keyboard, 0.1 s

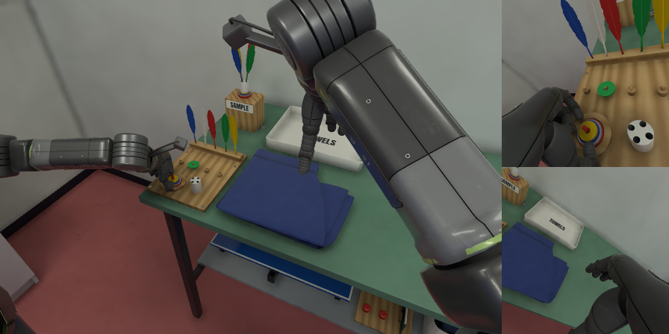R 101 276 379, 0 100 0, 54 0 84, 96, tips 15 -12 123, 21 106 124, 4 106 125, -13 107 122, -28 104 102. L -224 584 640, 19 98 6, 18 2 -98, 22, tips 17 -21 106, 17 -73 108, 6 -44 74, -10 -40 66, -22 -39 59. Base. Camera 608, -1 64 76, 100 1 0

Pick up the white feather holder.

L> r3
